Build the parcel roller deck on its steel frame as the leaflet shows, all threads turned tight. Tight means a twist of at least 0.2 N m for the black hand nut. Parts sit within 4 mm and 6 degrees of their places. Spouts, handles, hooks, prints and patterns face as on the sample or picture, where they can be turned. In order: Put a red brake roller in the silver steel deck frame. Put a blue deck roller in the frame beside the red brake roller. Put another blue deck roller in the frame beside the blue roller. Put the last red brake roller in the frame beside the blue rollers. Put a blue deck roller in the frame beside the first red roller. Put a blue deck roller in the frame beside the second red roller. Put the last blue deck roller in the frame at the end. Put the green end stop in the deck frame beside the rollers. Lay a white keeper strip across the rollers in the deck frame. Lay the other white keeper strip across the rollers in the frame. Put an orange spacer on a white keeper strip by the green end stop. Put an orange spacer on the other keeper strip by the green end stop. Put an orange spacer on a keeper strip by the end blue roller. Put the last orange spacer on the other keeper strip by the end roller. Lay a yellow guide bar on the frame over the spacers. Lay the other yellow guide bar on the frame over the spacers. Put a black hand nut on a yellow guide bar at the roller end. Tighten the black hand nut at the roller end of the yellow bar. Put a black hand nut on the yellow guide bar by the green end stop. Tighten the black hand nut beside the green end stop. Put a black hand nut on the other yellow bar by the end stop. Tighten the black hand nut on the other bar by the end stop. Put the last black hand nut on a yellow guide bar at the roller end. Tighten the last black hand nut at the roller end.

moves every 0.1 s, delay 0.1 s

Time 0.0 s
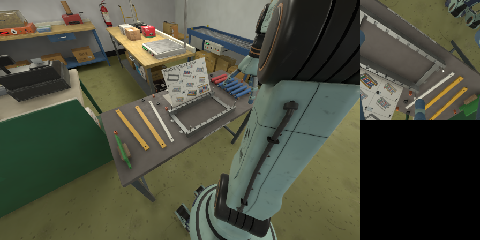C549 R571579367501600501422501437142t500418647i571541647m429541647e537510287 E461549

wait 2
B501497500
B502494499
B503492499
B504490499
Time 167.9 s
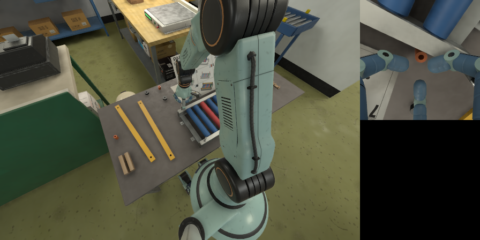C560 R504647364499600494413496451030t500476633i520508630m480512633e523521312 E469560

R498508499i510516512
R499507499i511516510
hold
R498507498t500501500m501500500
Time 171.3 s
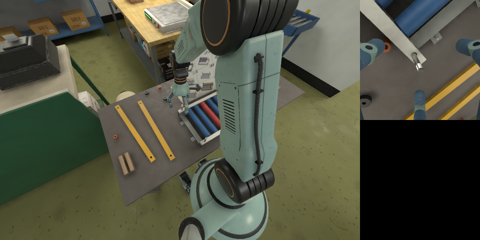C560 R501636352503597475440482422100t500442647i551529647m450529647e523519307 E469560

hold
hold
hold
R501500500
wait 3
R500506501
R501514502
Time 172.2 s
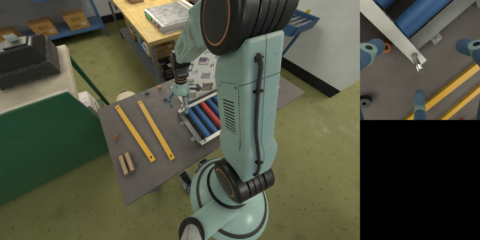C560 R501637352503597475440482422100t500442647i551529647m450529647e522519308 E469560

R501518502
R500518501
R500518499
R500517498
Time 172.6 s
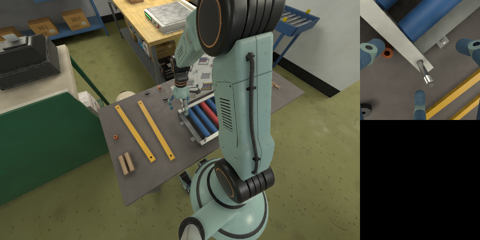C560 R502645352503597475440482422100t500442647i551529647m450529647e521523312 E469560

R500515498
R499513499
R499511499
R499509499
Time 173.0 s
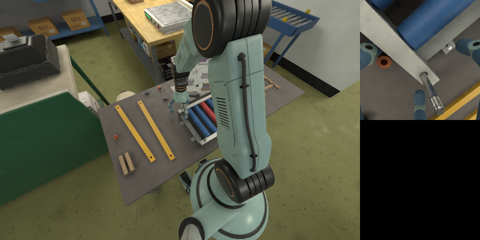C560 R501651352503597475440482422100t500442647i551529647m450529647e519525315 E469560

R499505499
hold
hold
hold
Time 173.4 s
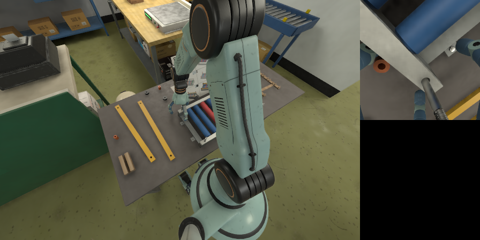C560 R501653351503597475440482422100t500442647i551529647m450529647e519526316 E469560

R496500500
R492500499
R489500500
R488500502
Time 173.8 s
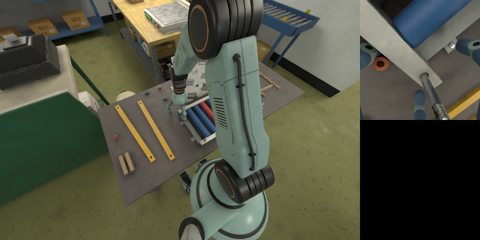C560 R498653351503597475440482422100t500442647i551529647m450529647e518526316 E469560

R488500502
R489500502
R488500502
R488500502
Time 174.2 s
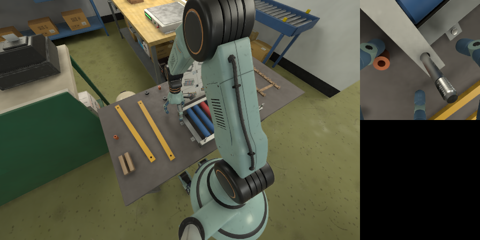C560 R493653352504597475440482422100t500442647i551529647m450529647e515528316 E469560

R489500502
R490500502
R494500501
hold
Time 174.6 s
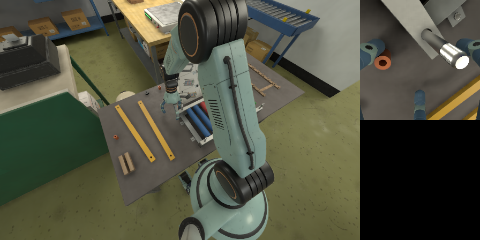C560 R489652353503597475440482422100t500442647i551529647m450529647e514529317 E469560

R500500500
R500500500
R500499500
R501491500
R502483500t500504500i495497500m505497500
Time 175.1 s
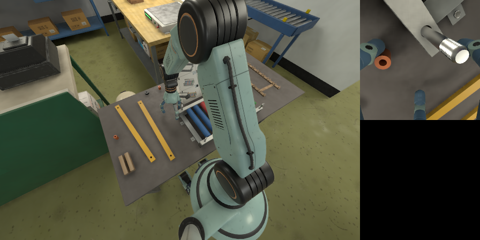C560 R489651353503597475440482422100t500442647i551529647m450529647e514528316 E469560

R503478503501503500500t500510500i490494500m511494500
R502478506503507500500i490494500
R501484508504509500500t500508500i490494498m511494497
R501492508504509499500t500505500i490494493m510494492
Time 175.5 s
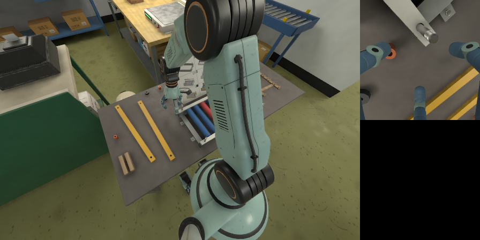C560 R490642355501598478433485427078t500452647i541523647m460523646e517523312 E469560

R502495509504509499500t500510493i490494489m511494487
R502495509504509500500t500512489i489494488m510494489
R502495508504509500500t500512488i490494492m509495493
R502496507505509499500t500511492i490494496m509495498
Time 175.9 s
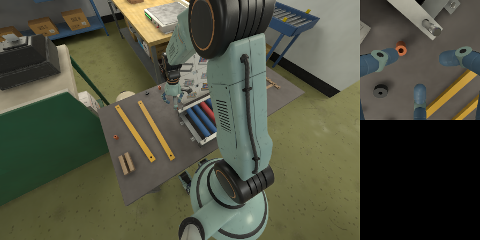C560 R490640359499599484424489436049t500465637i527516634m474515633e519522310 E469560

R501497507505508499500m505497499
R501498506504508499500t500505498m504498500
R501499506503508499500t500504499m502499500
R500499505503507500500t500500501m501499500
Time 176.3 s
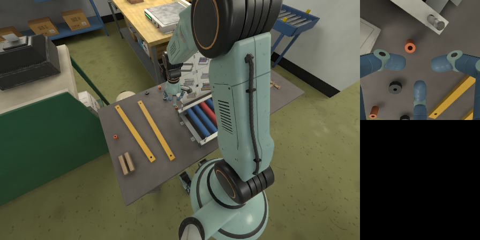C560 R491639362499600490416494446034t500473633i520512633m479512633e519521309 E469560

R500500504504507500500t500501499i496498498m504497498
R500500504504507499500t500503500i499500500m501500500
R500501503503506499500t500503498i497499499m503499499
R499501503503506500500t500503500i501501501m499501501
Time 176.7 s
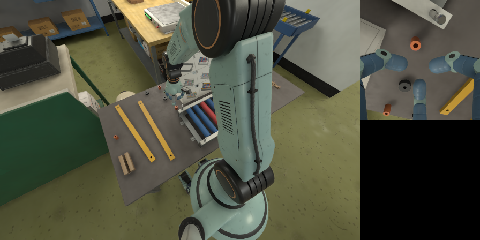C560 R491639364499600496410497456028t500476632i518511632m482511632e519520308 E469560

R499501503503506500500
R500502503502506499500
R500502502502505499500i501500500
R500502502502504500500
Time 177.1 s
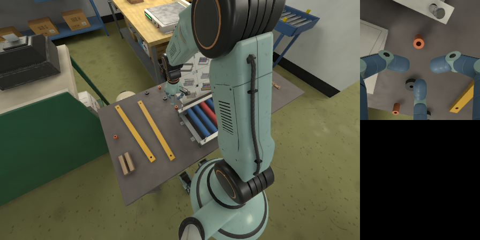C560 R491640365500600500407499463029t500477633i519511633m481511633e519520308 E469560

R500501501502503500500
hold
hold
R502508498
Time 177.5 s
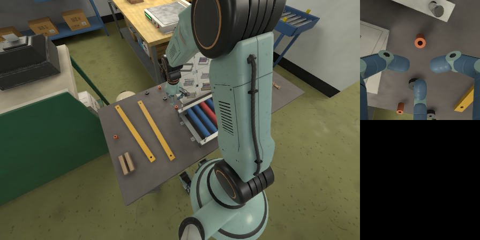C560 R491640366499600501406500465029t500477633i519511632m481511633e519520307 E469560

R505516495
R506523495
R506527496
R504525497
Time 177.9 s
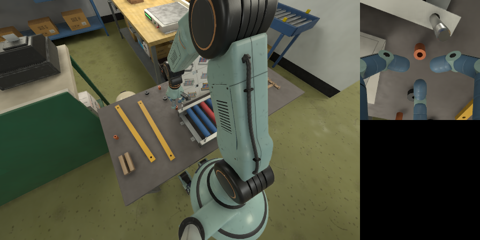C560 R493651364500600501406500465029t500477633i519511632m481511633e518523311 E469560

R501519499
R500515500
R500513500
R500508500
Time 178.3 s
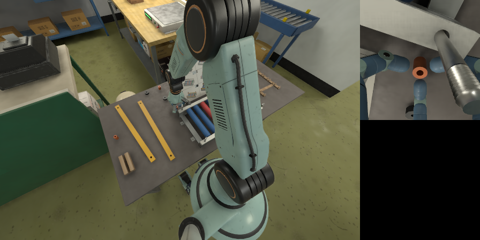C560 R493657364500600501406500465029t500477633i519511632m481511633e516526315 E469560

hold
hold
Rt500505500i496498500m504497500
hold
Rt500505500i496498500m505497500
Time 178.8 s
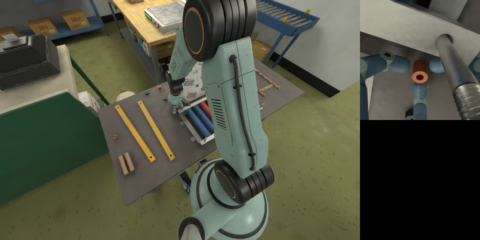C560 R493658364499600501406500465022t500481633i516510633m484509633e516527315 E469560

Rt500504500i496497500m505497500
Rt500504500i496497500m505497500
Rt500504500i496497500m505497500
Rt500500499i499500499m501499499
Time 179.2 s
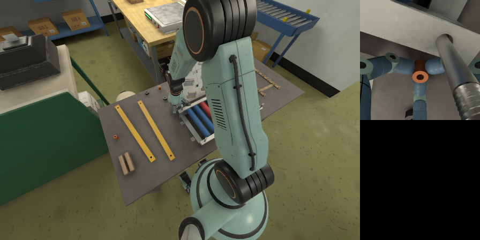C560 R493658364499600501406500465015t500484633i514508633m487507634e516527315 E469560

Rt500501498i497498497m504498497
Rt500503496i494497495m506497494
Rt500505496i493496495m508496494
Rt500504497i493497496m507496495
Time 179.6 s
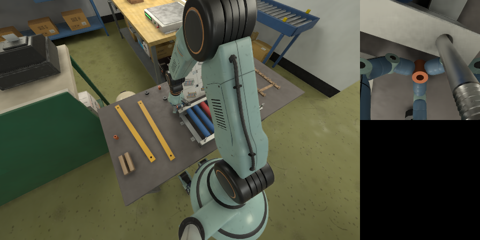C560 R493658364499600501406500465014t500485631i513507632m488507632e516527315 E469560

Rt500504498m506497496
hold
hold
R500490500
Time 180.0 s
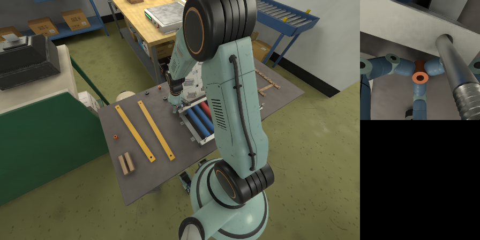C560 R493658364499600501406500465014t500485631i513507632m488506632e516527315 E469560

R500478499
R499465498
R497456494
R491457484
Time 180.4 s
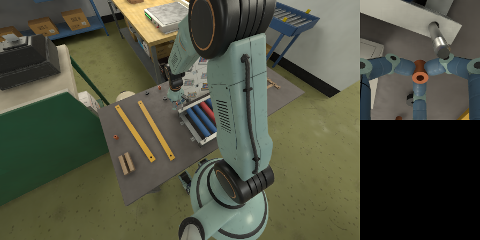C560 R492641361499600502406500465014t500485631i513507632m488506632e519519307 E469560

R487464475
R497470476499504500500
R513473483499507500500
R534481492499506500500
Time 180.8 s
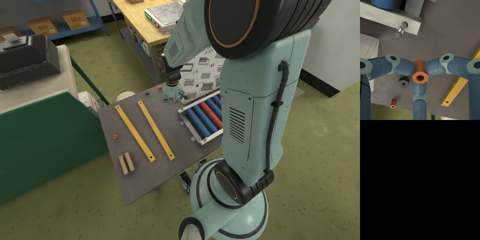C560 R494628352499600501404500471014t500485631i513507632m488506632e525511294 E469560

R548489499499504500500
R554494502500503500500
R555497502500503499500
R554498501
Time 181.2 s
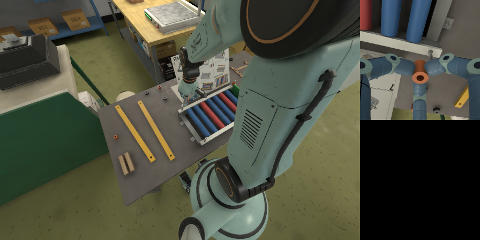C560 R518626353499600501403499476014t500485631i513507632m488506632e532508288 E469560

R554499501500501499500
R556500501500501499500
R555501501
R555500501500501499500
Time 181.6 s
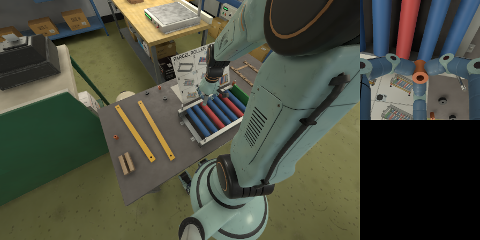C560 R542625353499600501403499477014t500485631i513507632m488506632e537507286 E469560

R555500500500502499500
R555501500
R555501501499501499500
R556501502
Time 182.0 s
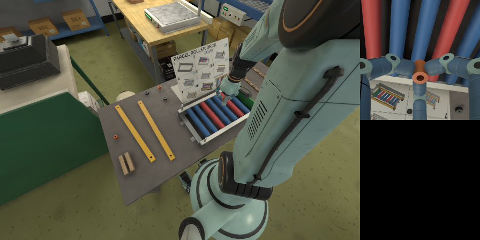C560 R563625353499600501402499479014t500485631i513507632m488506632e542507289 E469560

R556501502500501499500
R555501501
R555501500500501498500
R556501501500502498500
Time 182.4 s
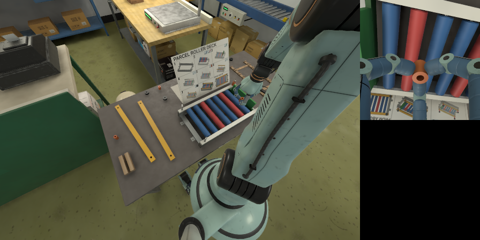C560 R587625353500600500402500481014t500485631i513507632m488506632e551510295 E469560

R556501502t500503499i494496496
R554501501500501499500
R550501501
R539501501
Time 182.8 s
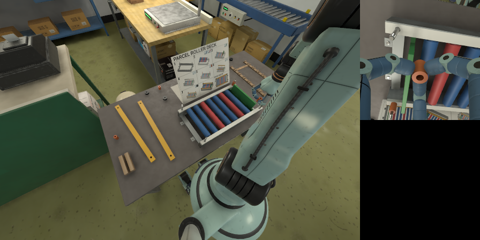C560 R613625353500600500402500483014t500484632i513507631m488506632e562514301 E469560

R526501500500501499500
R513500500
hold
hold
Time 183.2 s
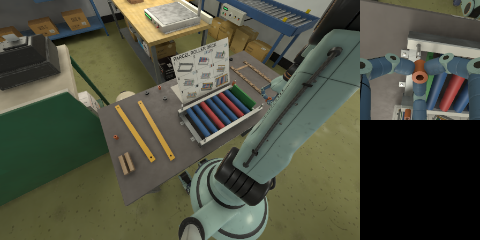C560 R618626353501600500401501483014t500484632i513507631m488506632e566516302 E469560

hold
R500506501
R500512502
R499513502
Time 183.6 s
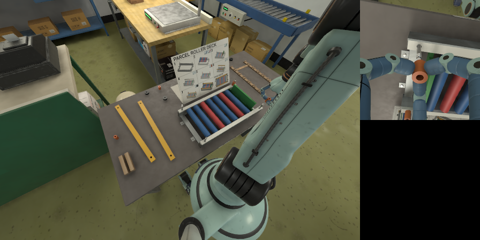C560 R618628353501600500401501483014t500484632i513507631m488506632e567517303 E469560

R499512502
hold
R500502500
R500500500
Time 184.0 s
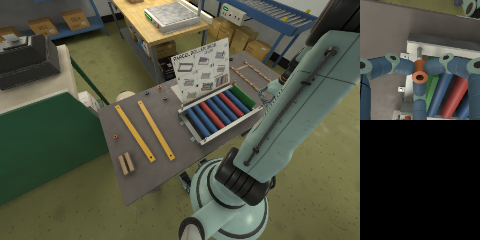C560 R618631354501600500401501483014t500484632i513507631m488506632e568518305 E469560

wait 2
R500503500
R500505500
R500506500
R500506500
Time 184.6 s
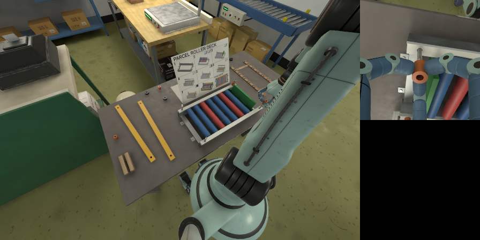C560 R618633354501600500401501483014t500484632i513507631m488506632e568518305 E469560

R500506500
R500505500
R500505500
hold
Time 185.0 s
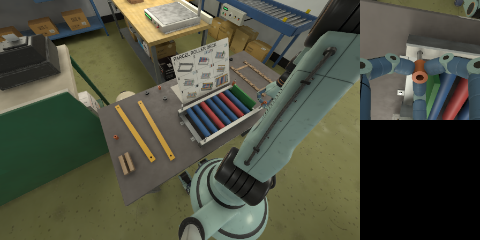C560 R618635354501600500401501483014t500484632i513507631m488506632e569519306 E469560

R500501500
hold
hold
R500508500
R500516500
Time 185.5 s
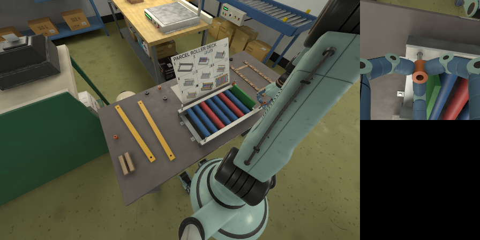C560 R618637354501600500401501483014t500484632i513507631m488506632e570520307 E469560

R500518500
R500516500i495497497m504498498
R500510500t500501499i498499499m502499499
Rt500499500i501501500m499501500
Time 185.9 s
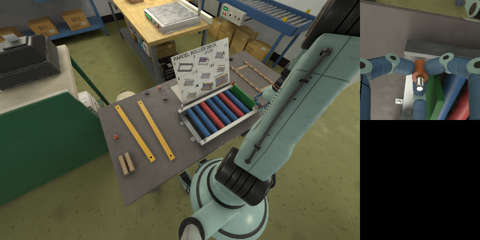C560 R618644354501600500401501483014t500484632i513507631m488506632e572522310 E469560

Rt500496500i503502500m497502500
Rt500495500i504503500m496503500
Rt500494500i505503500m494504500
Rt500497501i503502501
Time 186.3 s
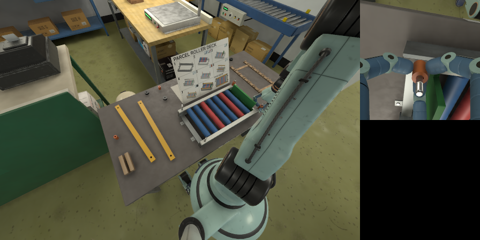C560 R618644354501600500401501483023t500479632i517509632m484509632e572522310 E469560

Rm497502501
hold
hold
R500490500i500501500
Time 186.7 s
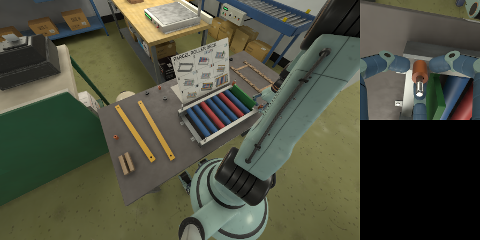C560 R618643354501600500401501483028t500478633i519510632m481511633e572522310 E469560

R500479500t500499500i501501500m499500500
R496467499
R489460500500502500500
R472469500500505500500
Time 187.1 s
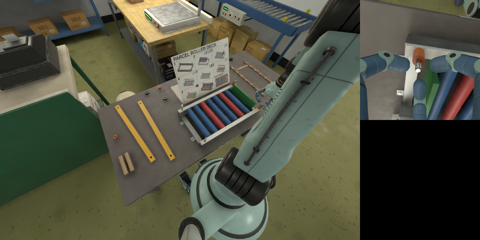C560 R614629354501600501401501486030t500477633i520511632m480511633e566517304 E469560

R455482500500508501500
R447491500499510501500
R446495499499510500500
R446498499500510500500
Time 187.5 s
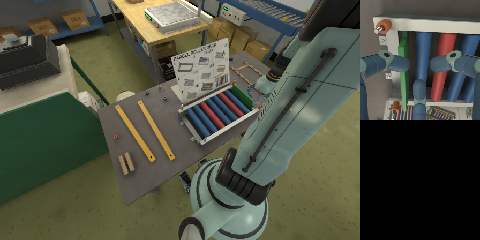C560 R594625353501600500400501498030t500477633i520511632m480511633e553511297 E469560

R446499499500510501500
R447500500500510501500
R446500500500510501500
R446500500500510501500
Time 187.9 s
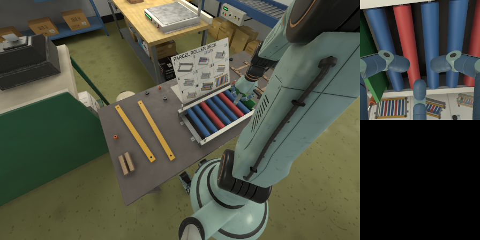C560 R570625353501600501401501514030t500477633i520511632m480511633e544508291 E469560

R447500500500510501500
R447500500500510501500
R446501500500510501500
R446501500500510501500
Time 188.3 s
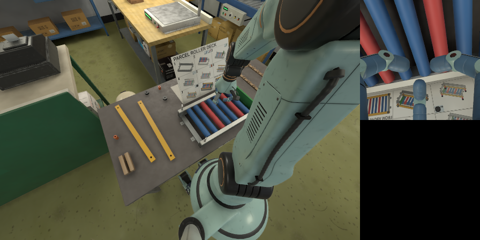C560 R547625353502600501404501529030t500477633i520511632m480511633e538507287 E469560

R445500500500510502500
R445500501500511502500
R447501503500511501500
R446503505500512501500
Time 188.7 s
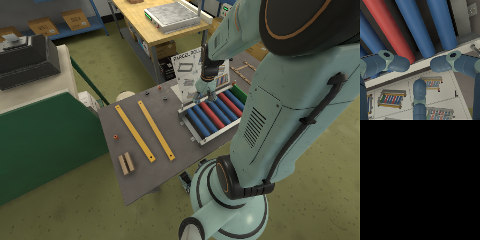C560 R520625354501600501411500546030t500477633i520511632m480511633e534507288 E469560

R446504508500513501500
R447505512500514501500
R448506515500515501500
R451507519500516501500
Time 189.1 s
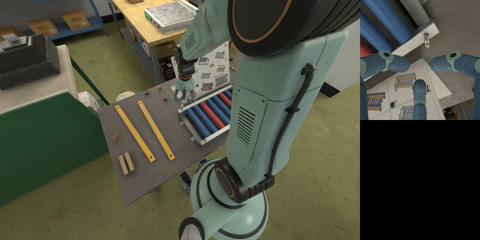C560 R500627358501600501422500562030t500477633i520511632m480511633e526511295 E469560

R453509523500517501500
R457510527500518501500
R462511530501519501500
R467512532501519501500
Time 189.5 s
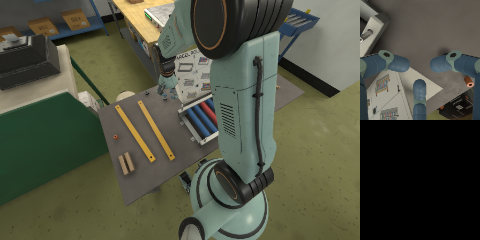C560 R481631369501600500441500581030t500477633i520511632m480511633e517520307 E469560

R471513533501518501500
R473513535501518501500
R475513537500518501500
R477513540500518501500
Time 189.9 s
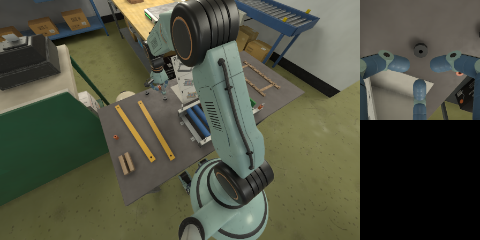C560 R468636385500600500466500594030t500477633i520511632m480511633e508534319 E469560

R480512541501517500500
R489510544501514500500
R500508545501510501500
R507504536501506501500
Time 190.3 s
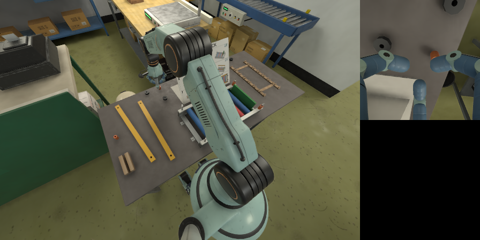C560 R464640403500600500487500599030t500477633i520511632m480511633e504551331 E469560

R510501524
R506500511
hold
hold
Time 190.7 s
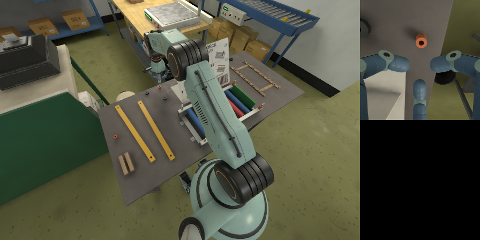C560 R466640410500600501489499599030t500477633i520511632m480511633e505557335 E469560

hold
R499506499
R496513498
R493521497
